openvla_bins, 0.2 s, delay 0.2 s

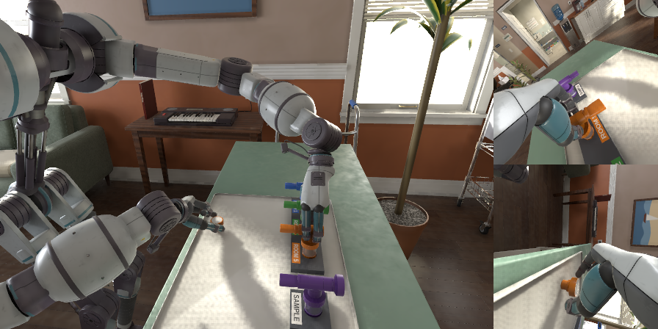R -100 177 916, 76 40 52, -37 -39 84, 35, tips 21 20 153, 21 96 154, 9 54 93. L 166 172 760, 3 91 41, 17 -41 90, 19, tips 21 -39 153, 30 -78 154, 6 -78 154. Base. Camera 592, -3 -90 -43

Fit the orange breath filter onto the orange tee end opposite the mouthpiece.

128 128 128 128 128 128 63 128 132 128 128 125 128 128 128 128 128 128 128 128 128 128 8 127 131 130 128 126 130 128 127 129 128 128 128
